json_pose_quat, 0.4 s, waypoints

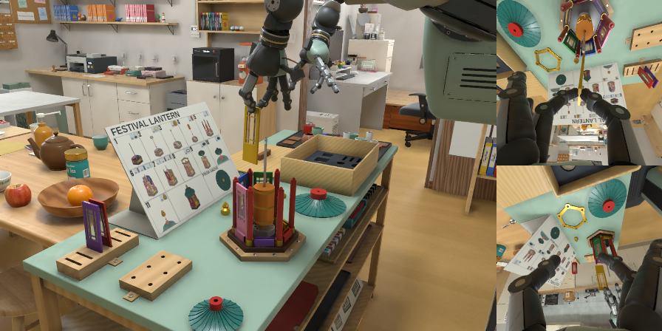R 503 -395 1127, 11 48 -87, -97 24 1, 59, tips 0 -39 145, 23 102 130, 0 37 146, -23 102 129. L 482 -26 1132, 32 -14 -94, 36 93 -2, 0, tips 0 10 144, 23 -85 142, 0 -7 146, -23 -83 143. Base. Camera 78 792 1310, 43 -84 -33, -89 -46 1
{"right": {"position": [0.503, -0.395, 1.127], "rotation": [0.199, -0.594, 0.762, 0.163], "gripper": 0.059, "thumb": [0.000, -0.039, 0.145], "index": [0.023, 0.102, 0.130], "middle": [0.000, 0.037, 0.146], "ring": [-0.023, 0.102, 0.129]}, "left": {"position": [0.482, -0.026, 1.132], "rotation": [0.171, 0.178, 0.968, -0.043], "gripper": 0.000, "thumb": [0.000, 0.010, 0.144], "index": [0.023, -0.085, 0.142], "middle": [0.000, -0.007, 0.146], "ring": [-0.023, -0.083, 0.143]}, "base": [0.000, 0.000, 0.000]}

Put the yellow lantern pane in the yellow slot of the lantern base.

{"right": {"ring": [-0.023, 0.102, 0.130]}, "left": {"position": [0.416, -0.102, 1.097], "rotation": [0.163, 0.238, 0.955, -0.063], "thumb": [0.000, -0.007, 0.135], "index": [0.023, -0.085, 0.143], "middle": [0.000, 0.020, 0.131], "ring": [-0.023, -0.082, 0.144]}, "base": [0.000, 0.000, -0.001]}
